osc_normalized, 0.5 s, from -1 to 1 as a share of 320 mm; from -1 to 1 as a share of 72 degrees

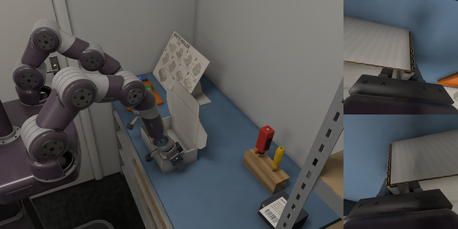R 517 -125 22, 41 1 -91, -2 100 1, 34. L 512 115 22, 40 0 -92, -1 100 0, 35. Base. Camera 105 -848 956, 36 69 -63, 89 -45 1

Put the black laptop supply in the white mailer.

[-0.016, 0.000, 0.151, 0.030, 0.047, 0.012, 0.26, -0.019, 0.000, 0.137, 0.001, 0.150, 0.007, 0.26, 0.000, 0.000, 0.000]
